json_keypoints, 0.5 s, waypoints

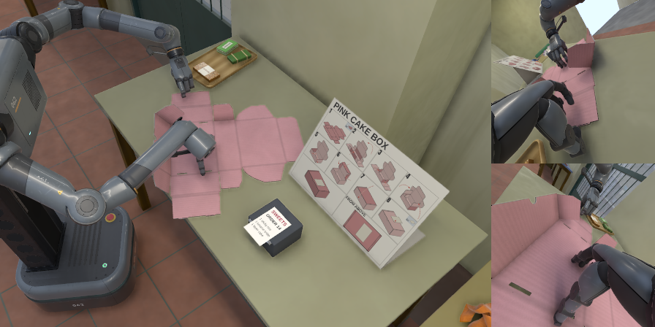R 605 -31 15, 3 3 -100, 5 100 3, 96, tips 16 -11 122, 29 102 125, 6 103 123, -18 103 121. L 541 315 17, 5 -12 -99, -35 93 -13, 29, tips 17 -15 108, 27 -77 109, 6 -44 75, -13 -40 67. Base. Camera 655 -960 1107, 7 63 -77, 99 -10 0
{"right": {"points": [601.7, -34.3, 135.1, 601.9, -88.9, 13.5, 608.2, 26.9, 16.8], "thumb": [16.4, -11.2, 122.0], "index": [28.6, 101.7, 125.0], "middle": [5.6, 103.2, 122.8], "ring": [-17.6, 102.8, 121.1]}, "left": {"points": [534.8, 329.1, 135.6, 532.5, 337.7, 13.5, 549.6, 292.5, 19.7], "thumb": [17.2, -15.3, 107.7], "index": [26.7, -77.1, 109.0], "middle": [5.6, -43.8, 74.9], "ring": [-13.1, -40.4, 66.7]}, "base": [0.0, 0.0, 0.000]}

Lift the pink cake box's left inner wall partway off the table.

{"right": {"points": [600.8, -33.2, 112.1, 598.3, -90.7, -7.6, 602.8, 23.1, -8.2], "thumb": [17.1, -7.3, 123.3], "index": [28.4, 101.6, 125.5], "middle": [5.6, 102.5, 124.8], "ring": [-18.0, 102.8, 121.1]}, "left": {"points": [537.8, 328.3, 118.7, 534.7, 337.1, -3.4, 551.9, 291.9, 2.7], "thumb": [17.3, -15.8, 108.1], "index": [26.5, -77.2, 109.0], "middle": [5.6, -43.8, 75.0], "ring": [-13.2, -40.5, 66.4]}}
